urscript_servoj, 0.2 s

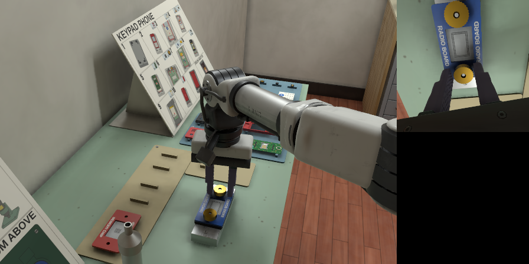R joints -58 104 97 109 79 79 -146, 713 36 47, 0 0 -100, 99 12 0, 30. Torso joints 532. Base. Camera 570 638 563, 26 -81 -53, -95 -30 1
servoj([-1.0174, 1.8095, 1.6961, 1.9057, 1.3868, 1.3801, -2.5515])
rq_move(185)
set_torso([0.532])
set_base([0.000, 0.000, 0.0000])

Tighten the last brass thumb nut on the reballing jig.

servoj([-1.0171, 1.8096, 1.6959, 1.9058, 1.3869, 1.3805, -2.5494])
rq_move(222)
